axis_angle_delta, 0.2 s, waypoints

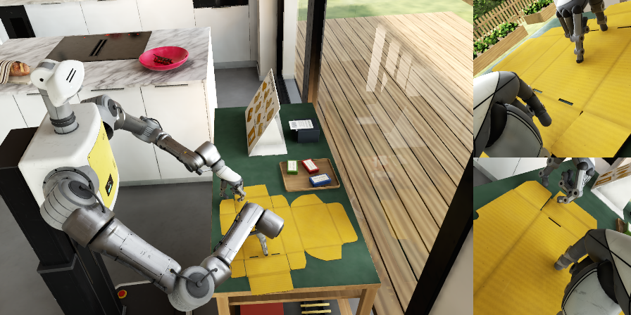R 606 -34 834, 1 2 -100, -1 100 2, 75, tips 8 -13 132, 17 110 135, 6 47 80, -11 44 72. L 524 188 841, 2 -17 -98, -86 50 -10, 27, tips 15 -19 123, 17 -79 124, 7 -47 81, -11 -44 71. Base. Camera 469 -966 1967, 5 79 -61, 99 -11 -5

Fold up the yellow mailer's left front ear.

right position: -0.1 -0.2 -1.4; rotation: -0.92 0.37 -0.14 1.2; gripper: 6.0; thumb: 0.2 1.2 0.3; index: -0.1 -1.2 0.2; middle: 0.0 0.0 0.0; ring: 0.0 0.0 0.0
left position: 0.1 -0.8 1.4; rotation: -0.65 0.36 0.66 0.5; gripper: 1.2; thumb: 0.1 -0.7 -0.1; index: 0.0 0.0 0.0; middle: 0.0 0.0 0.0; ring: 0.0 0.0 0.0
base: 0.0 0.0 0.0
